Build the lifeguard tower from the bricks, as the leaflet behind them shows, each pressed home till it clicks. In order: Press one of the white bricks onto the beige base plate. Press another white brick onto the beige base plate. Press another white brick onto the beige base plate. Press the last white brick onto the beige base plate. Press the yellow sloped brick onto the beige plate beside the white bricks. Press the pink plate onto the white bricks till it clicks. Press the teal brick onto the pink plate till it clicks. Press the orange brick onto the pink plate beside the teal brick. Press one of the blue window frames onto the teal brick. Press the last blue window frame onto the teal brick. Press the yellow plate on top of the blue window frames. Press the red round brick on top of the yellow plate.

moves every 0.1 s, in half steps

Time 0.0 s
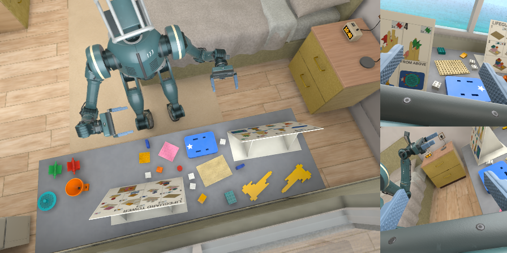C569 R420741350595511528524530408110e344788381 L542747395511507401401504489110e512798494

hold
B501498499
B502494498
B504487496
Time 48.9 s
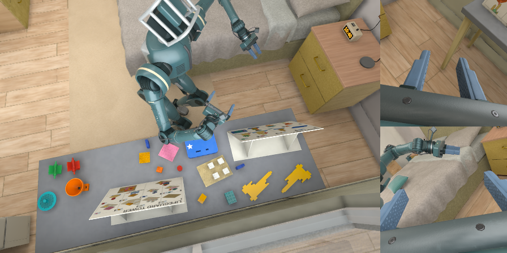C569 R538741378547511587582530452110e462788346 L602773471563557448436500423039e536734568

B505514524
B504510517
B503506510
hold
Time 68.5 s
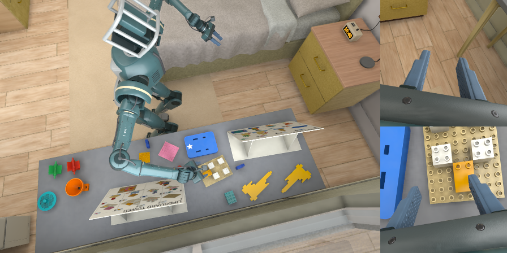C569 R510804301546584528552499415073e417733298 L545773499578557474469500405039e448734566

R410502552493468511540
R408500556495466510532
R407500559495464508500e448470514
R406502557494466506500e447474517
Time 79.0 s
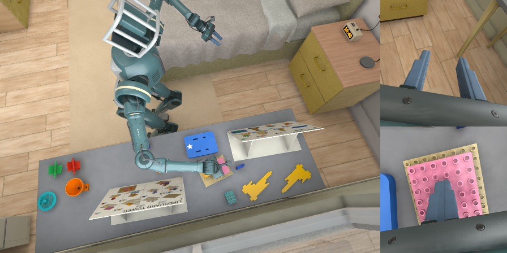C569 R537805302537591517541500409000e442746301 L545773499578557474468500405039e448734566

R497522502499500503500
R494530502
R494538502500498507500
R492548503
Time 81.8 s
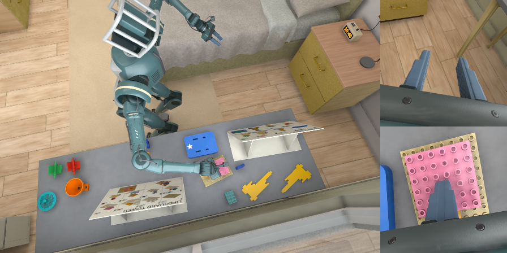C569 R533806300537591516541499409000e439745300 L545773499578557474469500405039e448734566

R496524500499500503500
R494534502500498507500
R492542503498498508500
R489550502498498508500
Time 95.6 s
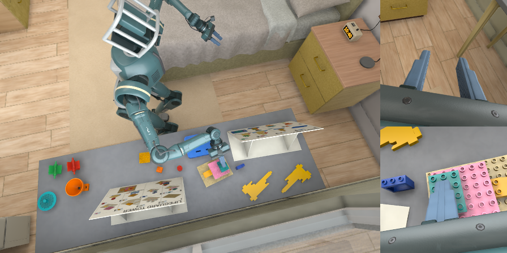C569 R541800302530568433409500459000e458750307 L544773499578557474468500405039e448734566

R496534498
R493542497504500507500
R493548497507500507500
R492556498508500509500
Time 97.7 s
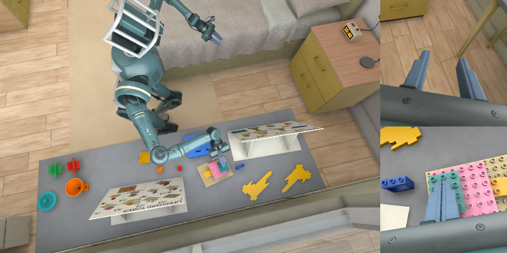C569 R541800302530569434409500459000e458750307 L545773499578557474469500405039e448734566

R499482498
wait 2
R500500500
hold
R500498500
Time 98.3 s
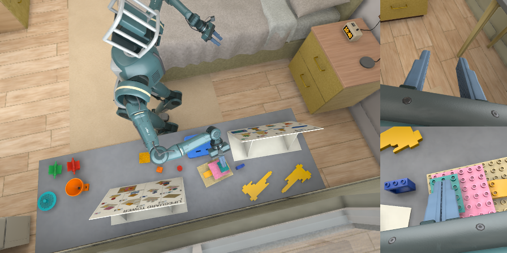C569 R541797302530569434409500459000e458749307 L545773499578557474469500405039e448734566

R502490499
R501480502500498500500
R498466508500492500500
R494452513500486500500
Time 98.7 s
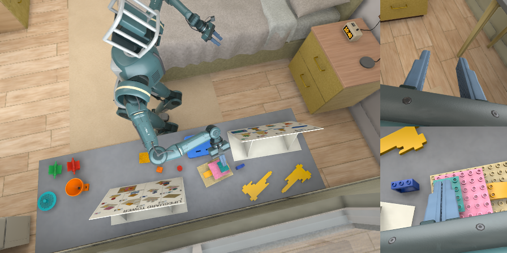C569 R541792303532569435411500455000e457748306 L545773499578557474469500405039e448734566

R493438519497480499500
R493428526496474498500
R491418534498470497500
R489410538498466497500
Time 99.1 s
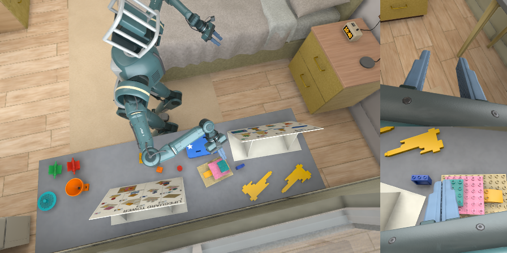C569 R539777308544567440420500441000e451743303 L545773499578557474468500405039e448734566

R489406538496464498500
R489408538496464498500
R488410541498464497500
R488414541498464497500
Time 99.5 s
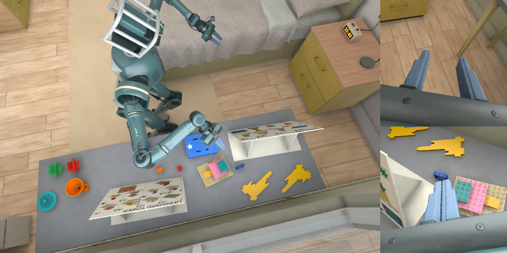C569 R536755318562564455441500419000e444737300 L545773499578557474468500405039e448734566

R487416539498464497500e474474493
R487420539498464497500e476476496
R486422542500464496500e477480498
R486426542500462496500
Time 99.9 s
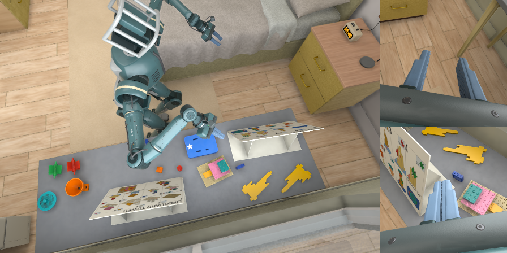C569 R533737327574562473466500406000e439732299 L545773499578557474468500405039e448733566

R486428542500462496500
R485432543500464496500
R485434543500466496500
R484436538501466497500
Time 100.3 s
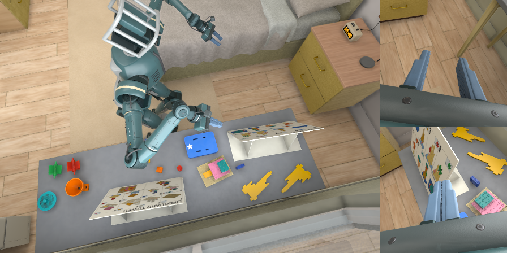C569 R530724335580559491489500401000e436730299 L545773499578557474468500405039e448733566

R488446534501470497500
R489456528501476497500
R492468521499482498500
R494478513499488498500
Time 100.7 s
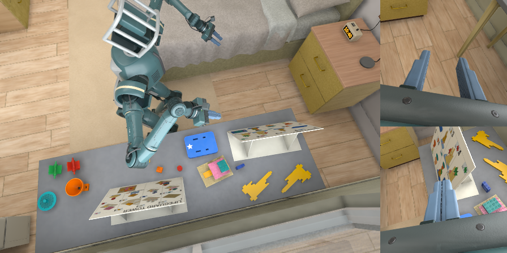C569 R527714341581558507508500400000e438728299 L545773499578557474468500405039e448733566

R497490507
hold
hold
B500500499
B499500492
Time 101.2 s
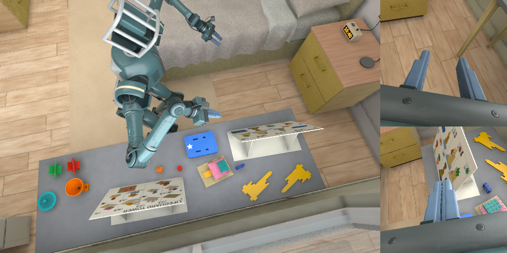C569 R527713342582557508510500401000e438728299 L545773499578557474468500405039e448733566

B497499478
B496498463
B494497449
B493497439
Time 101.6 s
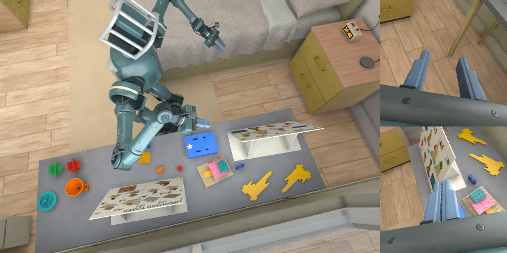C569 R513713328582557498498500400000e423728297 L550773482574557464457500410039e460733562

B492497432
B492497429
B492497430
B492497434
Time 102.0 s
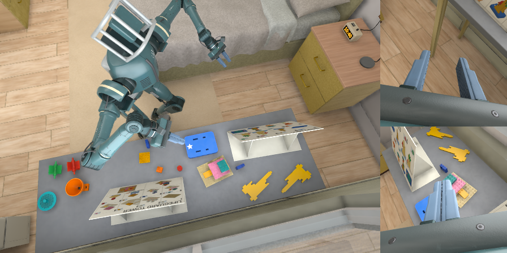C569 R488713312580557483479500402000e390728298 L553773456566557451441500419039e482733549

B493497442
B494497453
B496498467
B498499482
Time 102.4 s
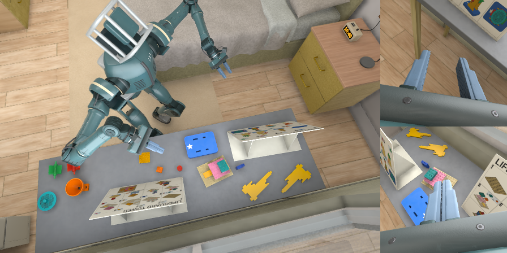C569 R466713302577557471464500407000e368728303 L552773434558557442429500429039e496733538

B500500491
B499499486
B498497471
B496496455
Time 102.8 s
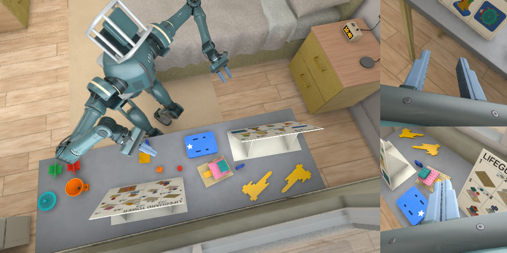C569 R457713299574557466459500409000e361728305 L551773425554557438425500434039e500733533

B495495443
B494494435
B494493430
B494493429
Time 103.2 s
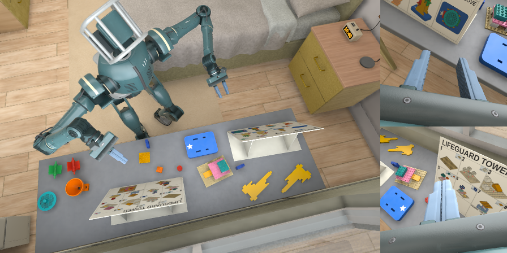C569 R425713291566557452441500419000e334728316 L543773396541557429413500450039e514733514

B494494432
B494495439
B495495449
B497496462
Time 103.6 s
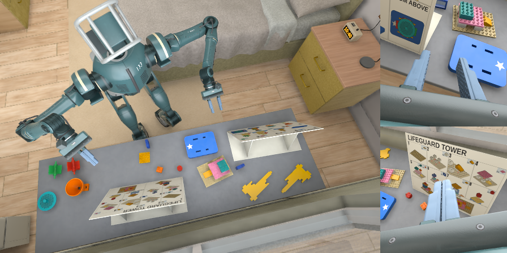C569 R397713290557557441428500430000e310728332 L531773373528557423406500466039e524733492

B498498477
hold
hold
hold
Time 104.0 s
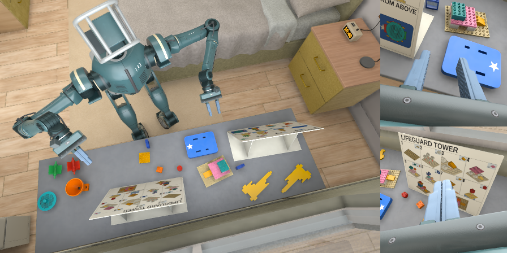C569 R394713290555557440426500432000e306728336 L530773370526557422405500468039e526733487

hold
hold
L488502489500502500515
L475502476500506500500
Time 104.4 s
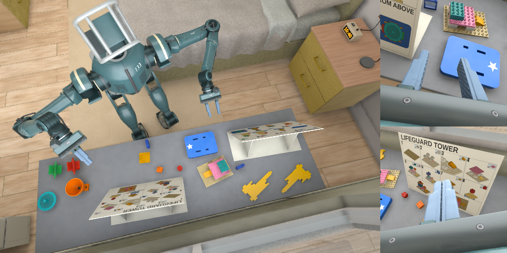C569 R394713290555557440426500432000e306728336 L529773369525557422405500469043e526734487

L454506458503510501500
L440508446503514501500
L427510437503516501500
L422510433504516502500
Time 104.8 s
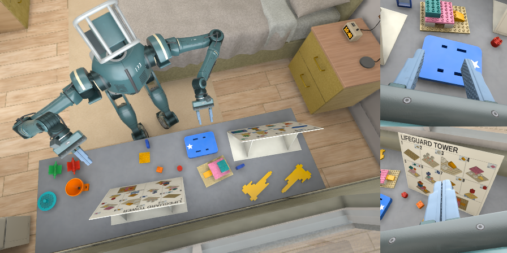C569 R394713290555557440426500432000e306728336 L516775358518559421402500478054e531739473

L421510432506516501500
L422512433504516500500e511522398
L421514434503516501500
L422518433503516501500
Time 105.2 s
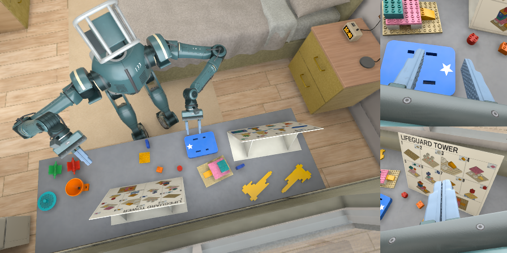C569 R394713290555557440426500432000e306728336 L499777344508561421401500490054e534745452

L422524433503516501500
L423526435503516501500
L424528437504516500500e478518410
L424530437504516500500e472514411
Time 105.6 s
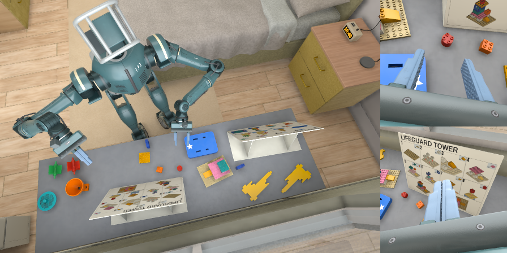C569 R394713290555557440426500432000e306728336 L480784328497564423400500504054e531750431

L424532437503516501500e466518417
L425536438503516501500e461522423
L428538439504516500500e455522425
L428538439503516501500e452516428
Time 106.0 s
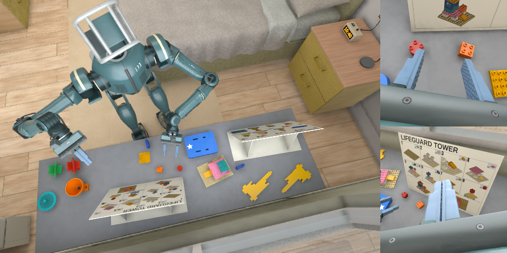C569 R394713290555557440426500432000e306728336 L466791315489566426401500514054e522754413

L430540442502514499500
L434536445502514499500
L443532451503512501500
L454526461502510499500
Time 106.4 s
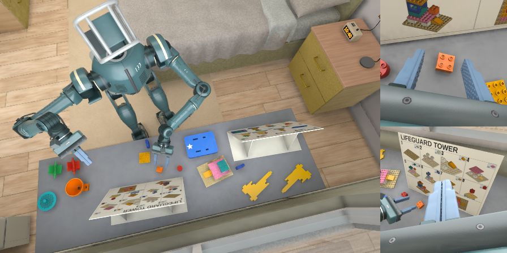C569 R393713290555557440426500432000e306728336 L450799302481568429403500525054e511758400

L468518473500506500500
L479512482500504500500
L490506492
L496502498
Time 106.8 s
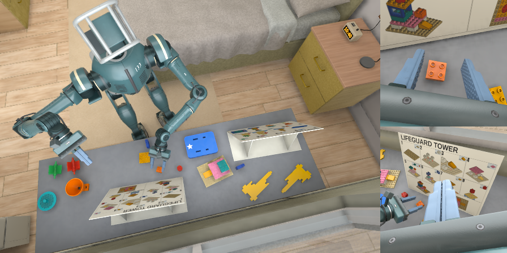C569 R394713290555557440426500432000e306728336 L446802299480568430404500528054e506759396

hold
hold
L504514500
L509528499501498502500
L507538500e497512502
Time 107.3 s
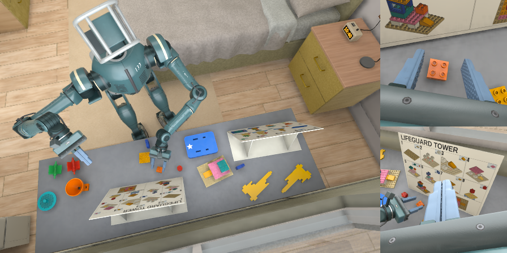C569 R394713290555557440426500432000e306728336 L447805299480568430404500527054e506760396

L504540500
L502534499
L500524500
hold
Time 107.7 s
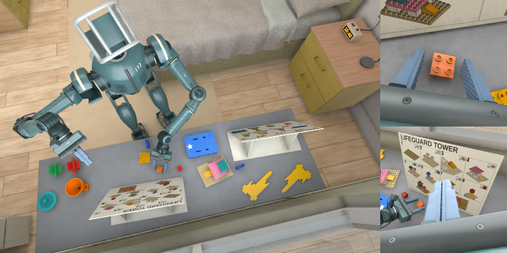C569 R394713290555557440426500432000e306728336 L448812299480568430404499527054e505763397

hold
hold
hold
L500500500500498500464
hold
